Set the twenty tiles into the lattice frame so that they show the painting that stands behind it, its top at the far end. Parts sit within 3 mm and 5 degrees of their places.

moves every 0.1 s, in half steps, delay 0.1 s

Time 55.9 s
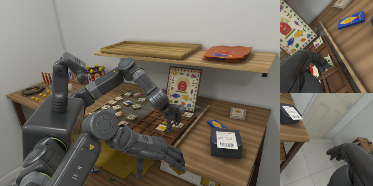C524 R507614366517598503597483515096t515488623i521606624m504606625r487607622l472604602e434612306 L529649472498600504442502419053t515487624i524419625m506419626r490460566l478461560e479587518

B503478542
B503475548
B504473553
B504469559
B504467563
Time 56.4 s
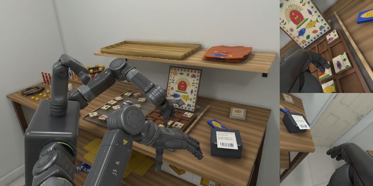C524 R521614375516598506593482532096t515488623i521606624m504606625r487607622l472604602e458611303 L524648483497600504457502410053t515487624i524419625m506419626r490460566l478461560e467587520

B505465567
B506463571
B506462573
B507460577
B507458581
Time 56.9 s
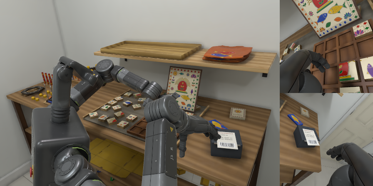C524 R539614392514598510582483555096t515488623i521606624m504606625r487607622l472604602e496611306 L513649498496600503482502402053t515487624i524419625m506419626r490460566l478461560e449587519

B507457583
B507457583
B507457583
B508456585
B508456585
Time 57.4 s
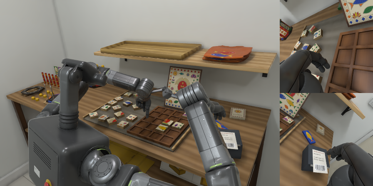C524 R553614418510598514561483577096t515488623i521606624m504606625r487607622l472604602e538611323 L496649511496600501513502401053t515487624i524419625m506419626r490460566l478461560e429587511

B508456586
B507456585
B507457584
B507458582
B507459579
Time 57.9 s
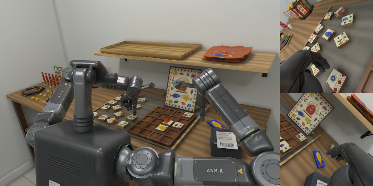C524 R558614448505598517533483593096t515488623i521606624m504606625r487607622l472604602e574611353 L475648518495600500544502410053t515487624i524419625m506419626r490460566l478461560e411587497

B506460577
B506462573
B506464569
B505466566
B504468561
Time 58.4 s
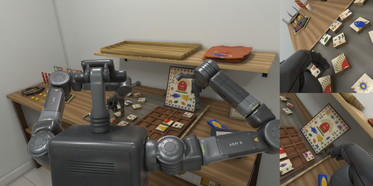C524 R555614474501598517507483598096t515488623i521606624m504606625r487607622l472604602e597611388 L456649518496600499567502426053t515487624i524419625m506419626r490460566l478461560e400587480

R496496498 B504470557
B504474551
B503477545
B503479540
B502482534
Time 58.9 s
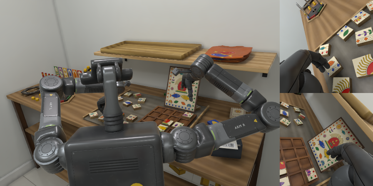C524 R549614492497598517487483598096t515488623i521606624m504606625r487607622l472604602e607611417 L443649515496600498580502440053t515487624i524419625m506419626r490460566l478461560e395587467

B502486528
B501489522
B501492516
B500495509
hold
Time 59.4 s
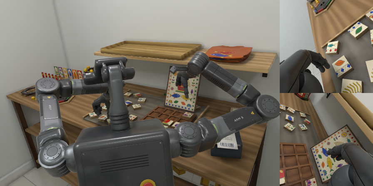C524 R545614499496598517479483596096t515488623i521606624m504606625r487607622l472604602e609611432 L437649513496600498585502448053t515487624i524419625m506419626r490460566l478461560e394587460

hold
hold
hold
hold
E496500
